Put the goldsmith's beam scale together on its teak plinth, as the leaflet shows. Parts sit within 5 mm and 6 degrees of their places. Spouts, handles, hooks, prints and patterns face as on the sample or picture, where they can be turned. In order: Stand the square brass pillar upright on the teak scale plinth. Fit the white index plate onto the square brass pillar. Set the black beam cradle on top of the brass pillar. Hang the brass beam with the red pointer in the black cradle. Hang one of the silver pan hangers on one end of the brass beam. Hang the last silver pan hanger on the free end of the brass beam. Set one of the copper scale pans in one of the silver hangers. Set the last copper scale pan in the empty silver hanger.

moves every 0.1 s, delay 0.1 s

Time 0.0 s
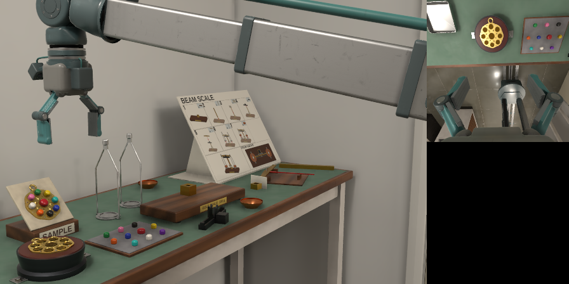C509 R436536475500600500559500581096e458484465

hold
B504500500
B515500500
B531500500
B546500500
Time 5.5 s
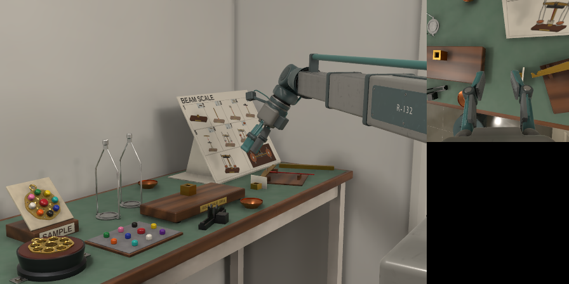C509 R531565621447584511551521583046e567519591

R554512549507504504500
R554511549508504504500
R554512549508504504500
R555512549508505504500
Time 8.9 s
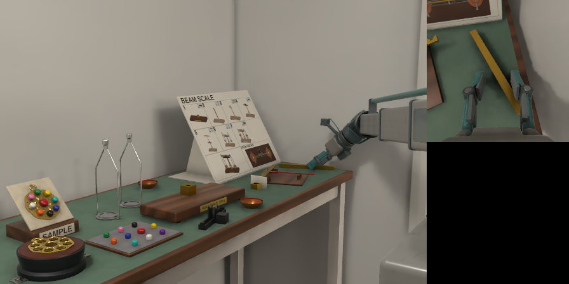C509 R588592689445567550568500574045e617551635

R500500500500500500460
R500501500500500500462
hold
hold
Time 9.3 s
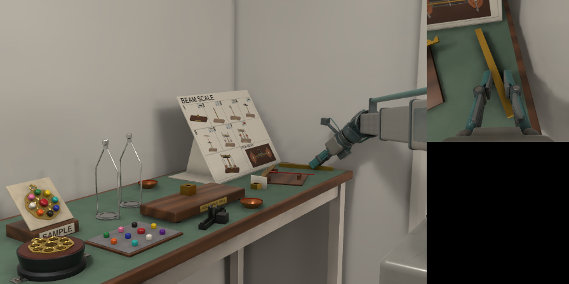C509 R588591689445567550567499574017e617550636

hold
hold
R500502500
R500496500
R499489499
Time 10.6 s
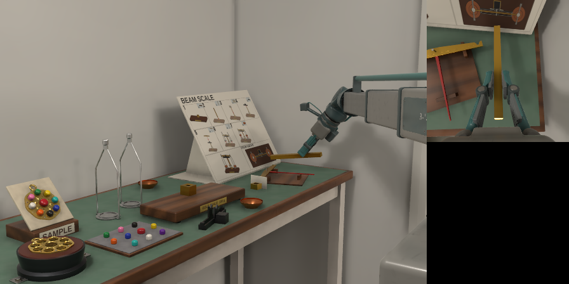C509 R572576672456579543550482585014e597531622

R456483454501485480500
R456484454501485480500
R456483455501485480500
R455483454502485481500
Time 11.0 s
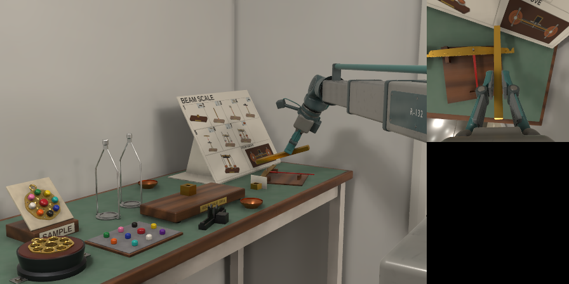C509 R558571657468587538530472591014e578522611

R456483454502485481500
R456483454502485480500
R456483455502486480500
R456484455502486480500
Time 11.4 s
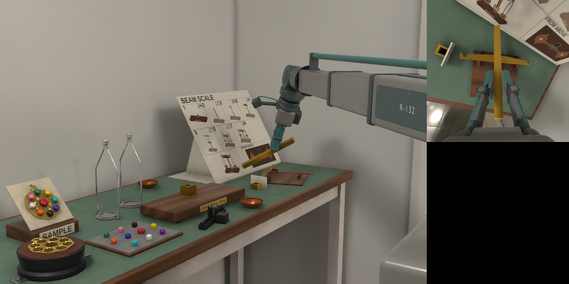C509 R544566642482592535507465594014e559515597

R456483455501485480500
R456483455501485480500
R456483455501485480500
R456483455502485481500
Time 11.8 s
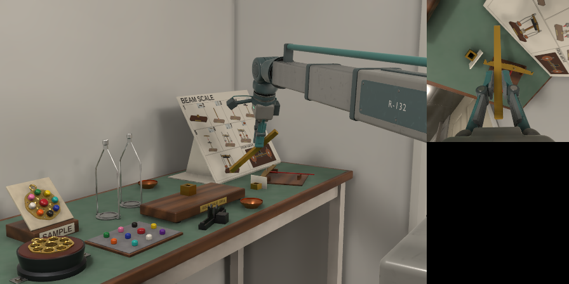C509 R529561628497594535484465592014e539509584

R456483455502485481500
R456483454502485480500
R456483455501485480500
R456483455501486480500
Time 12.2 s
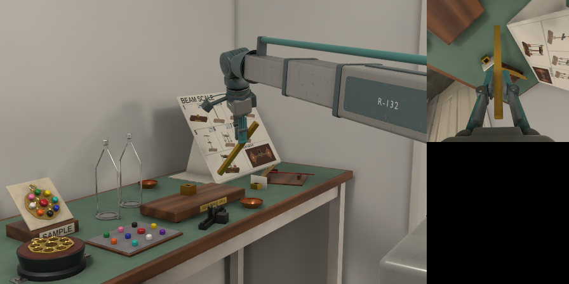C509 R515555613512592538461469587014e520506569

R456482455501486480500
R456482455502485480500
R456482455502485480500
R456482455502485480500
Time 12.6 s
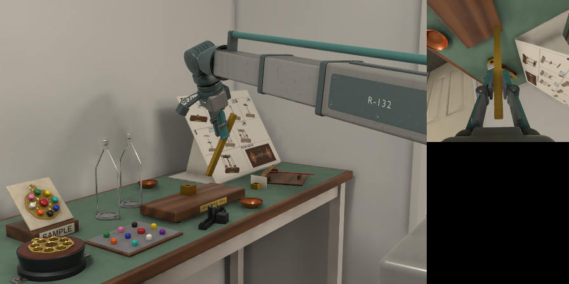C509 R501550599525587543442479578014e501503554

R456483455501485480500
R456483456501485481500
R457486457501486481500
R461490461502487483500
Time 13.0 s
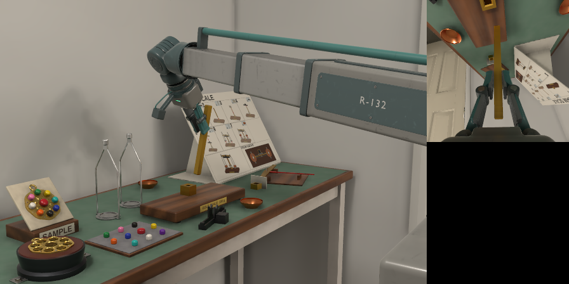C509 R487544584536579549426492567014e483502538

R472500472501491487500
R484508484
R494509494500498497500
R498506498
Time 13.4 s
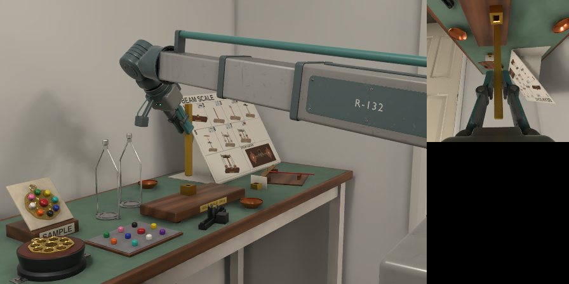C509 R480545577541575553421500561014e475506530

hold
hold
hold
R500505500
R500509500
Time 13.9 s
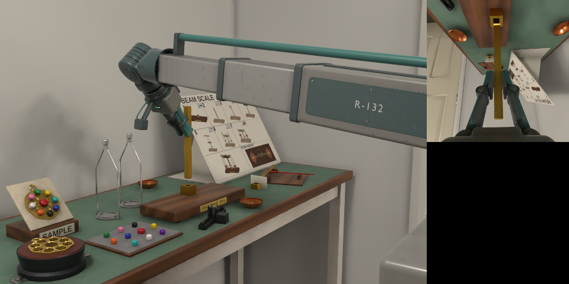C509 R480546577541574553421500561014e475506530

R500513500
R500514500
R500514500
R500515500
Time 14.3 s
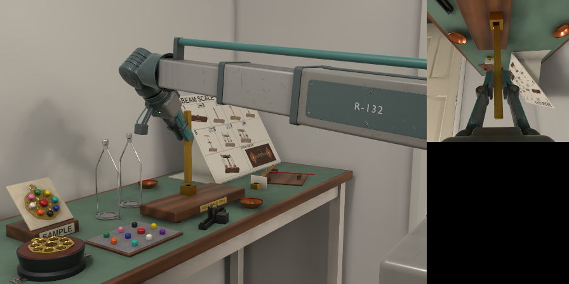C509 R480550577541574553421500561014e475510530

R500516500
R500517500
R500519501499500500500
R501518502
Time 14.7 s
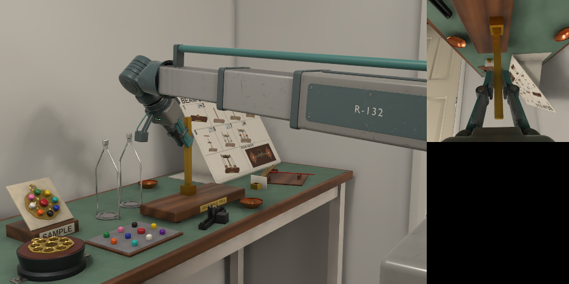C509 R480553577541574553421500561014e475513530

R501515503
R502512503
R501510502
hold
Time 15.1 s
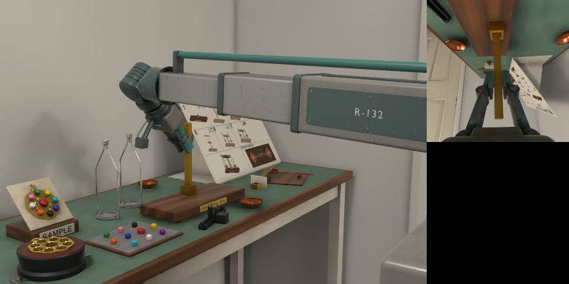C509 R480557577541574554421500561014e475516530

hold
hold
R500504501
R499501500
R499500499
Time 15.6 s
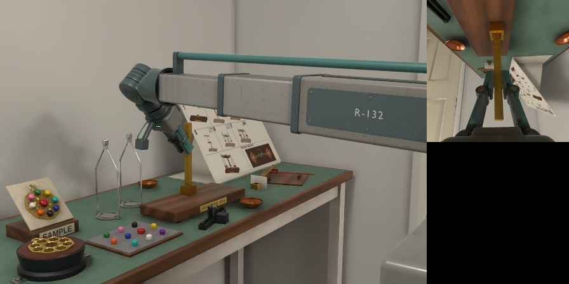C509 R480557577541574553421500561014e475516530

hold
hold
R500500500499500500540
R500500500500500500540
R500500500500500500540
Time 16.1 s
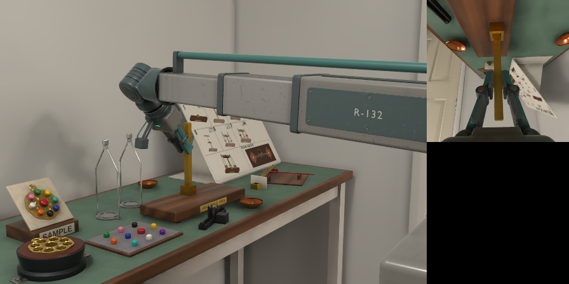C509 R480557577541574553421501561014e475516530

R500500500500500500540
R500500500500500500540
R500500500500500500540
R500500500500500500530
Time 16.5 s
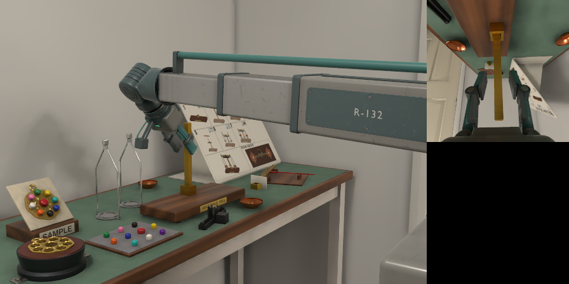C509 R480557577541574553421501561053e475516530

hold
hold
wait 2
R497495497
R494489493499500501500
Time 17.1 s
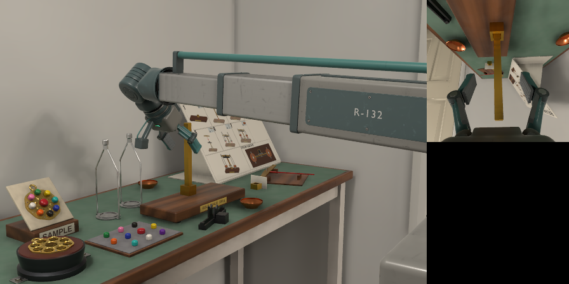C509 R480557577541574553421501561076e475516530

R492479488498500502500
R494473489496500504500
R509479504491500507500
R525490522486500511500
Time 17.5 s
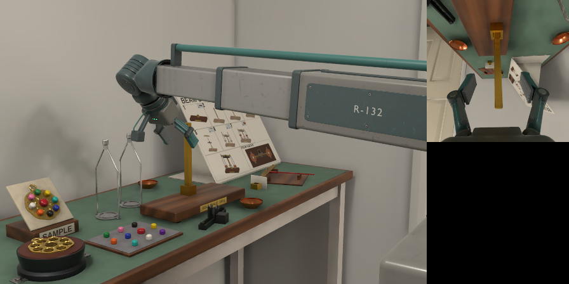C509 R478551574539577551421500561076e475508529

R539501538482501514500
R545506544480501516500
R546506545480500516500
R546507545480500516500
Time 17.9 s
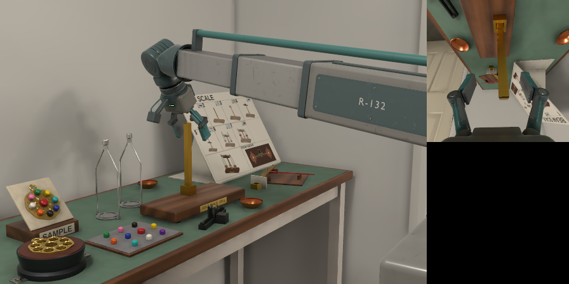C509 R489550585527590534421500562076e492502549

R546510545480500516500
R545513544480500516500
R545516543480501516500
R544520542480501516500
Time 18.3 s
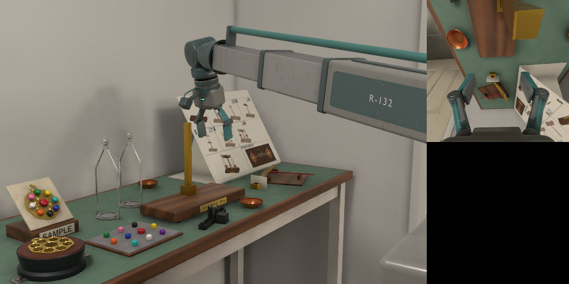C509 R504554599510599513421500561076e512501573

R543523542480501516500
R542526541480500516500
R542528541480500516500
R542530541480500516500
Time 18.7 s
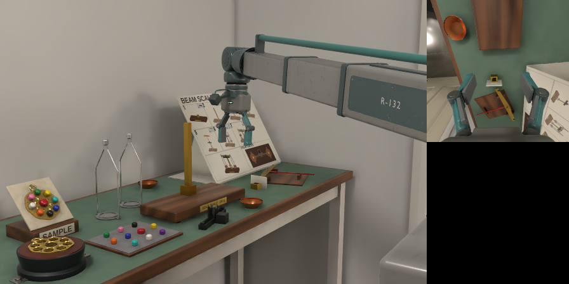C509 R517561613493599491422500562076e533508598

R542530541480501516500
R541531540481501516500
R538531537482501515500
R533531531483500514500
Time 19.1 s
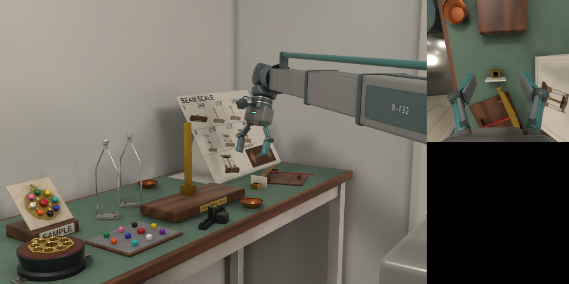C509 R531571626475592469422500563076e552521621

R521528519488500510500
R509523507
R501514499
R499507498499500500500
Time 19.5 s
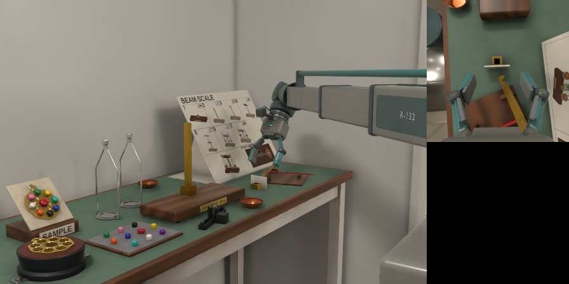C509 R537579632466584458422500563076e561531631

R500503499
hold
hold
hold
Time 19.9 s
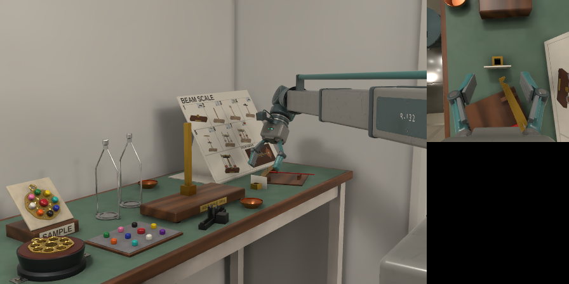C509 R537581631466584457422500563076e561532631

R498505497
R495512494
R491521489
R489527486
R490525487
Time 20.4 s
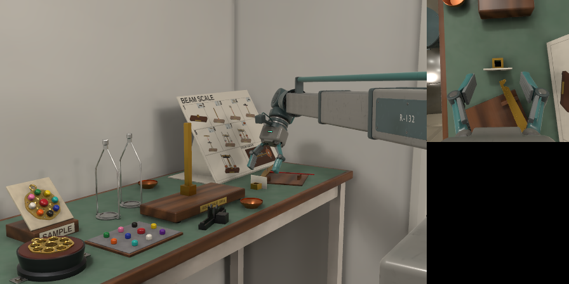C509 R536585629466584457422500563076e559537628

R492520490
R495512494
hold
hold
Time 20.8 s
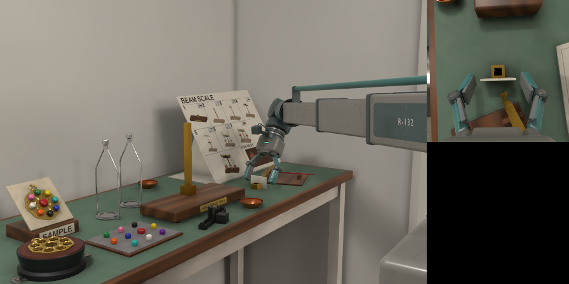C509 R533591626466584457422500563076e557541626

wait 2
R500500500500500500460
R500500500500500500460
R500500500500500500460
hold
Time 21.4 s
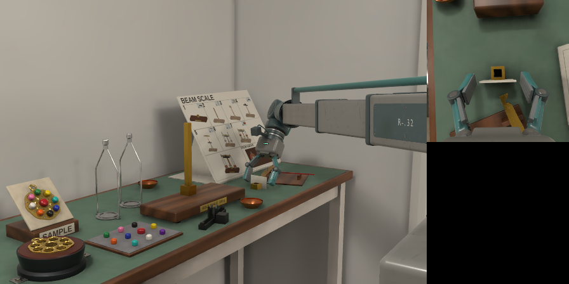C509 R533591626466584457422500563071e557541626

R500500500500500500460
R500500500500500500460
R500500500500500500490
R500500500500500500490
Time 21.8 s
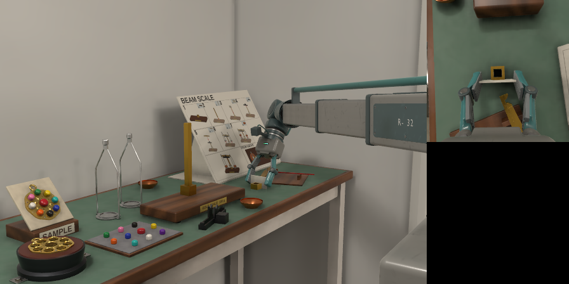C509 R533591626466584457422500563055e557541626

R500497500500500500490
R500491500
R498480498500502500500
R494467495500505500500
R489458490500511500500
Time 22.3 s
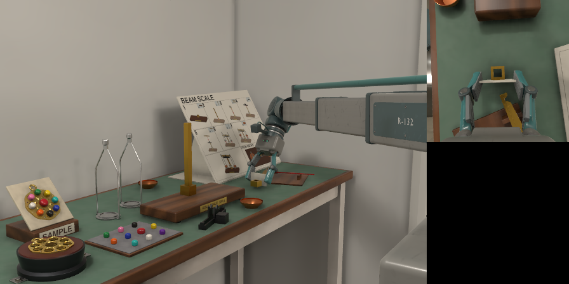C509 R533588626466584458423500563055e557539626

R484457484500516500500
R480460480500521500500
R477463478500523500500
R477464477500524500500
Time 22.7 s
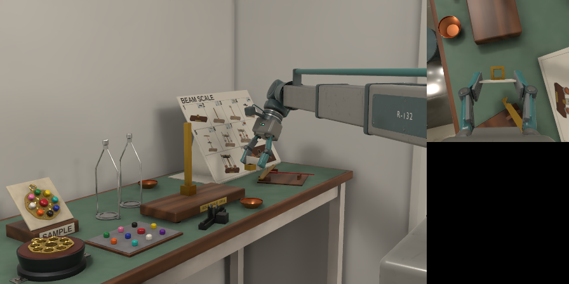C509 R527573620458584466437500578055e556525615

R477464477500524500500
R476464477500524501500
R476464477500524501500
R476465477500524501500
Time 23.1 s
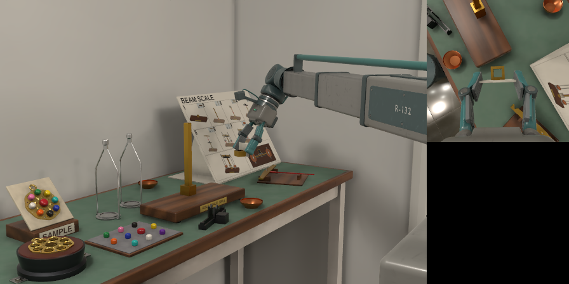C509 R519562613450584479460500592055e553515601

R476466477500525500500
R476466477500525500500
R475468476500524500500
R475469475500524501500
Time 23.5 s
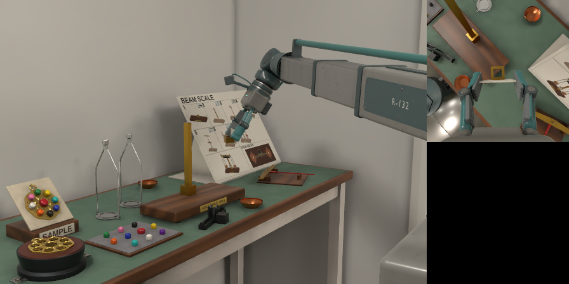C509 R511551605447584493487500599055e548505585

R474471474500524501500
R473472473500524501500
R472474472500524500500
R471475471500524500500
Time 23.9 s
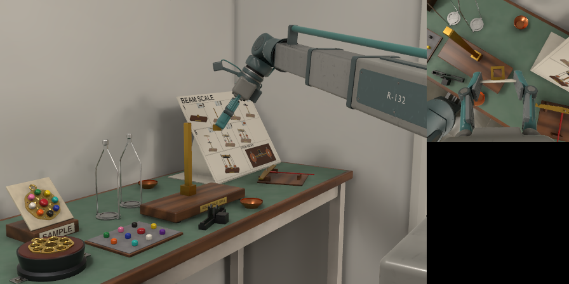C509 R503542597446584507514500599055e542498569

R471477471500524500500
R471478471500524500500
R471478470500524501500
R471480470500524501500
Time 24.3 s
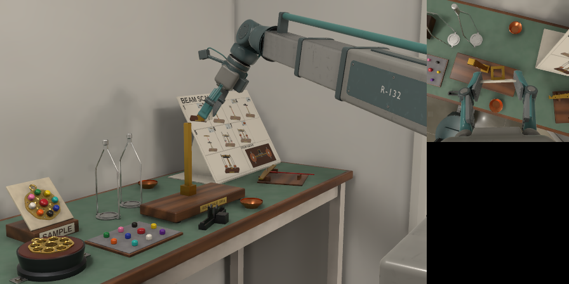C509 R494534587450584521539500592055e532492553

R471482471500523501500
R476490476500519500500
R484501484500513500500
R493507492
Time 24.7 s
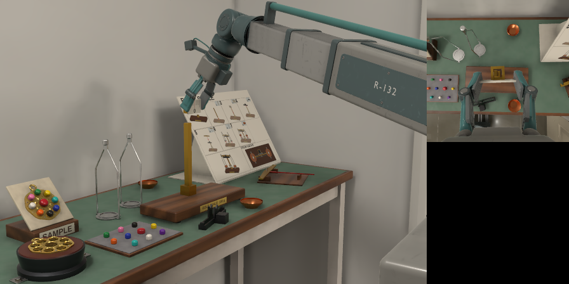C509 R485530579456584532559500581055e523488540

R498507497
hold
hold
hold
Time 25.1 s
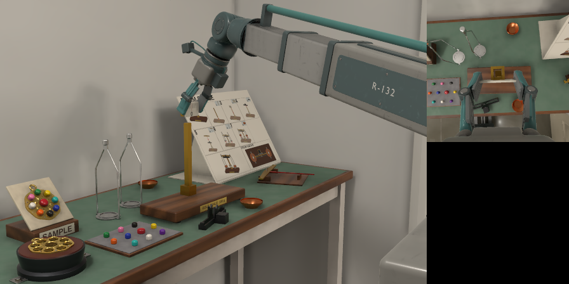C509 R485532578457584533561500580055e522490539

R500505501
R500510500500501500500
R501514500
R501515500
R501516500
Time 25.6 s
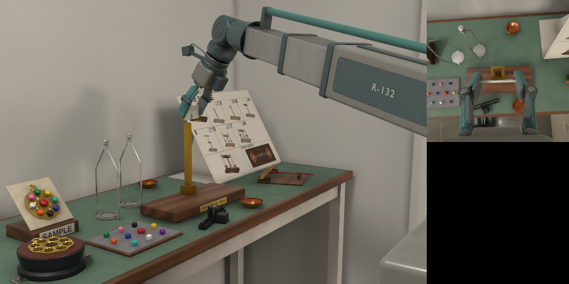C509 R485535579457584533561500579055e522493539

R500518500
R500528500
R500538500
R500548500
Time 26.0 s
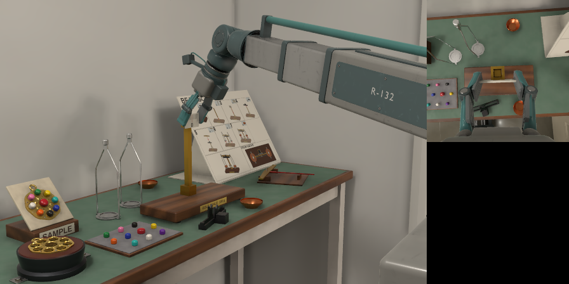C509 R485542579457584533561500579055e522500538

R500553500
R500555499
R500556499
R500554499
